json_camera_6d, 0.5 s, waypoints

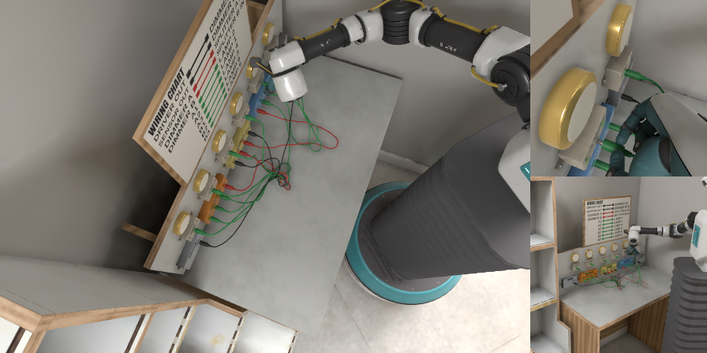R 11 -274 1161, -41 24 88, 38 -83 40, 2, tips 17 34 106, 19 57 108, 7 45 62, -10 43 56, -22 42 51. Base. Camera 1985, -6 -28 -96
{"arm": {"position": [0.011, -0.274, 1.161], "rotation": [-0.831, -0.498, -0.248, 0.379, -0.833, 0.403], "gripper": 0.002, "thumb": [0.017, 0.034, 0.106], "index": [0.019, 0.057, 0.108], "middle": [0.007, 0.045, 0.062], "ring": [-0.010, 0.043, 0.056], "little": [-0.022, 0.042, 0.051]}, "base": [0.000, 0.000, 0.000]}

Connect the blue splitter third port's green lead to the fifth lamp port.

{"arm": {"position": [0.009, -0.276, 1.159], "rotation": [-0.830, -0.499, -0.249, 0.379, -0.833, 0.404], "gripper": 0.000, "thumb": [0.019, 0.047, 0.100], "index": [0.021, 0.045, 0.100], "middle": [0.007, 0.045, 0.062], "ring": [-0.010, 0.043, 0.055], "little": [-0.022, 0.041, 0.051]}, "base": [0.000, 0.000, 0.000]}
